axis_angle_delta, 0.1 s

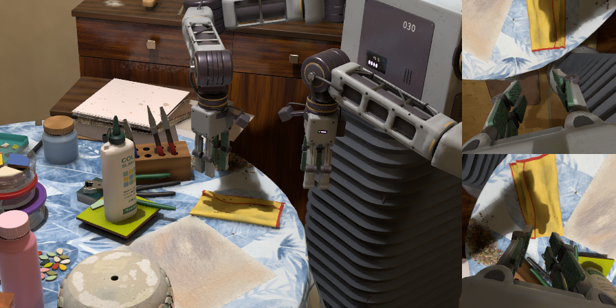R 539 -97 866, -1 -1 -100, 96 27 -1, 34. L 414 106 908, 0 0 -100, -57 -82 0, 61. Camera 1283 1019 1659, -50 -71 -50, -82 56 3

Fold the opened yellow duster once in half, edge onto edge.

right position: 0.5 0.3 -0.1; rotation: -0.02 -0.02 -1.00 9.5
left position: 0.5 4.1 0.8; rotation: 0.08 0.00 1.00 3.7
